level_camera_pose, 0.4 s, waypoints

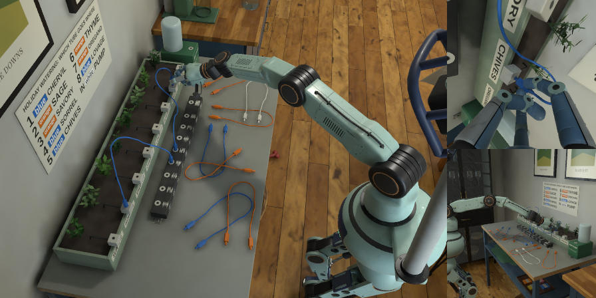R -188 1114 1265, -81 54 24, -51 -84 19, 19, tips 0 27 103, 11 6 144, -11 6 144. Base. Camera 2072, 0 77 64, 100 -1 0
R453779566419554524449416519019t500500500i500500500m500500500 B500500500

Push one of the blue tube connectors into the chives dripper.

R454780566419554524449416519004i484497492m515496492
